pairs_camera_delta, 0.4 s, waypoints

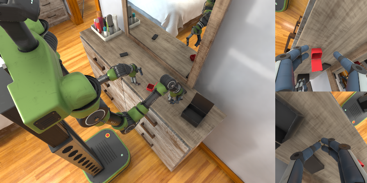R 251 67 1163, 2 55 83, -100 2 2, 0, tips 0 -9 145, 12 8 147, -12 7 146. L 15 -96 1263, 44 43 79, 34 -89 30, 65, tips 0 42 145, 12 -40 147, -12 -40 147. Camera 2055, -2 -56 -83

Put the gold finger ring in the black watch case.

R: position x=+91 y=+41 z=-65 rotation rx=+0.1 ry=+14.9 rz=+22.8 thumb thumb_x=+0 thumb_y=+7 thumb_z=-4 index index_x=+0 index_y=-8 index_z=-4 middle middle_x=+0 middle_y=-5 middle_z=-2 | L: position x=+1 y=+0 z=+0 rotation rx=+0.0 ry=-0.1 rz=+0.1 grip=+1 thumb thumb_x=+0 thumb_y=+1 thumb_z=+0 index index_x=+0 index_y=+0 index_z=+0 middle middle_x=+0 middle_y=+0 middle_z=+0
